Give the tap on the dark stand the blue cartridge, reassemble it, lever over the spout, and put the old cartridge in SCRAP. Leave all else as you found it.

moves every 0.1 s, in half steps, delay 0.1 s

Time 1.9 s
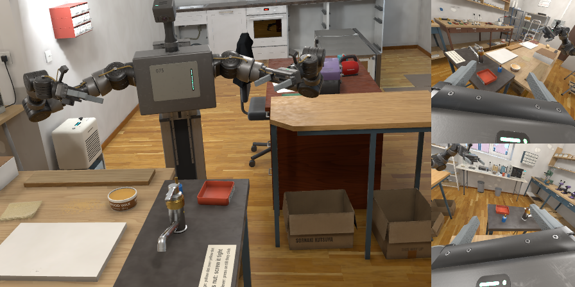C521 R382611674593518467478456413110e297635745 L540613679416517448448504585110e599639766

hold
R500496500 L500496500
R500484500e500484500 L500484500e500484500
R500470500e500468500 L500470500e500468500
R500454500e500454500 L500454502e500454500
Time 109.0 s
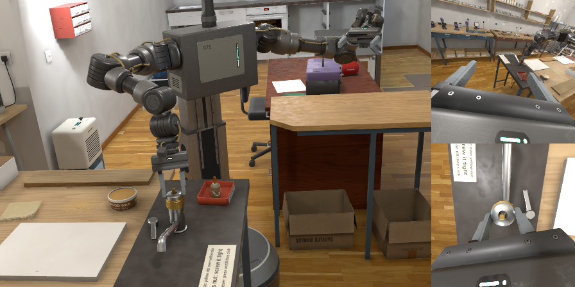C521 R458665575504595469401500486049e407576626 L625583686445517418418504557110e643609790

hold
hold
hold
R500494500500500500515
hold
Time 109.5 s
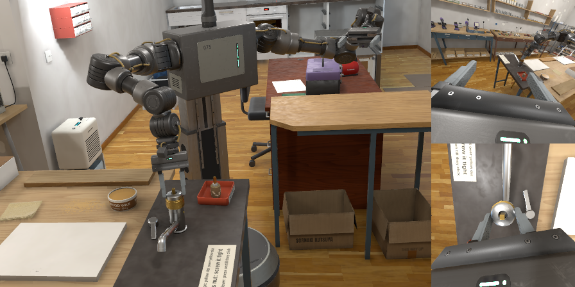C521 R458665575504595469401500486049e407576626 L625583686445517418418504557110e643609790

hold
hold
R500498502
R500480500500498500500
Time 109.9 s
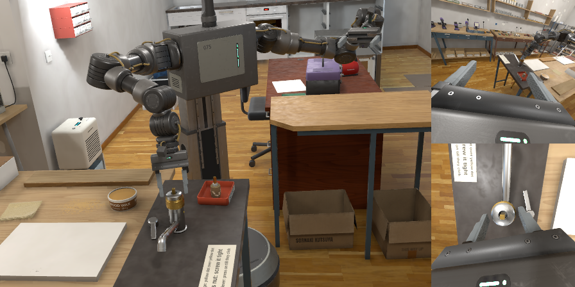C521 R458664575504595469401500486064e407575626 L625583686445517418418504557110e643609790

R496460500502496500500
R480450505502494500500
R463458512504492500500 L500500502
R439476520504490500500
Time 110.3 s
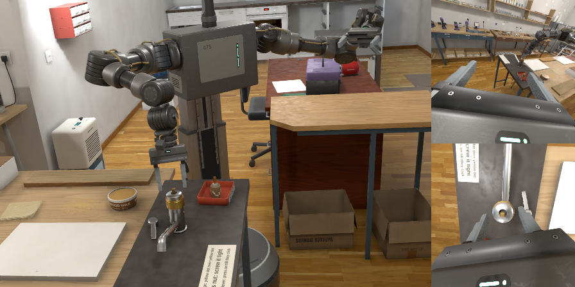C521 R456658575505595470401500484064e405572628 L625583686445517418418504557110e643609790

R423500523506488498500
R423532521506486498500e434516532
R437556518506486500500
R461580512506486500500
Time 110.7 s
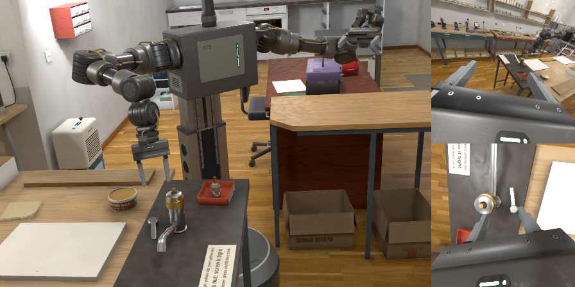C521 R443657579509596474403502476064e392573634 L625583686445517418418504557110e643609790

R480594507506486500500
R494592504504486498500
R498582502504488498500e509546491
R500564502504490498500
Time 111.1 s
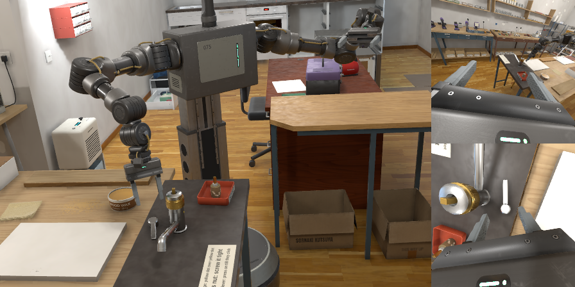C521 R437675581511597479406504466064e390581634 L625583686445517418418504557110e643609790

R500548502502494500500
R500526502500496500500
R500508500
hold
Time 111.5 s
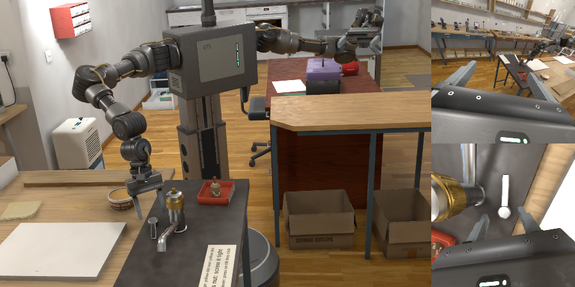C521 R437685581513597481408505462064e391586633 L624583686445517418418504557110e643609790

R500500500
R500504500
R500520500
R500536502
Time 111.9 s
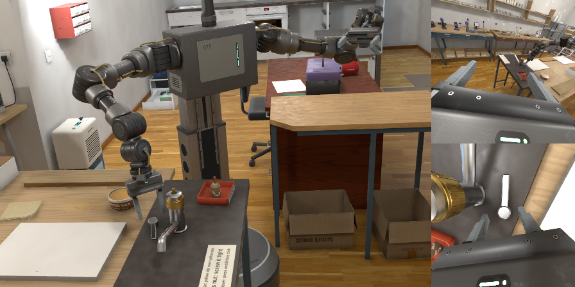C521 R437686581513597481408505461064e391587633 L625583686445517418418504557110e643609790

R500542502500498500500
R500534500
R498520500
hold
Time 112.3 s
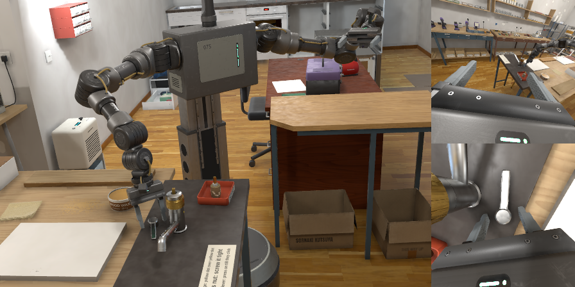C521 R437693581513597482408505461064e393590632 L625583686445517418418504557110e643609790

hold
hold
R502500500500500500460
R500500500500500500460
R500500500500500500460
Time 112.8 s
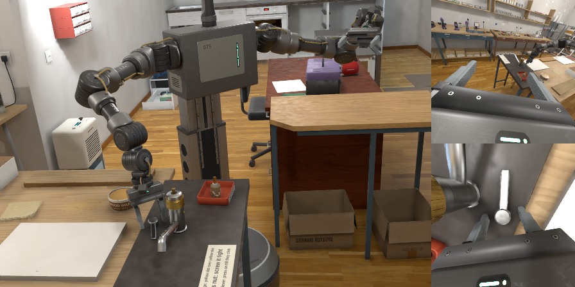C521 R437694581513597481408505461064e393591632 L625583686445517418418504557110e643609790

R500500500500500500460
R500500500500500500460
R500500502500500500469
R500496502
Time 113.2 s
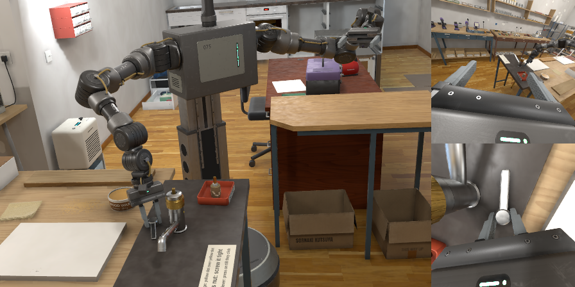C521 R437694581513597481408505461031e393591632 L625583686445517418418504557110e643609790

R500478500498502500500
R500452498496504500500
R502422498494508500500
R506402498492512500500
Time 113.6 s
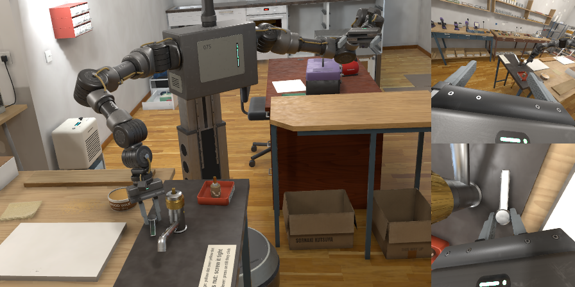C521 R437689581513597480408504462031e392589633 L625583686445517418418504557110e643609790

R512390495490514501500
R519386491490516499500e491452509
R531392488490516499500e508448500
R545400483490516501500e527452488
